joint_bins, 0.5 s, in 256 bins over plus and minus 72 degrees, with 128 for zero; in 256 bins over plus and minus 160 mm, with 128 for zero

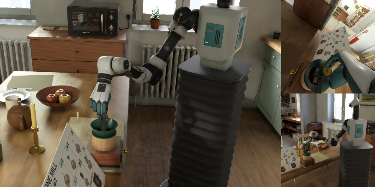R joints 28 15 92 28 -85 -18, 562 -283 240, 0 0 -100, 93 37 0, 28, tips 15 26 124, 24 69 125, 6 68 125, -10 41 66, -21 39 59. Torso joints 458. Base. Camera 1534 464 902, -79 -46 -41, -52 85 4

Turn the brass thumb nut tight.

130 99 116 39 127 221 28 129 134 126 128 125 127 128 126 128 128 128 125 128 128 125 128 128 128 128
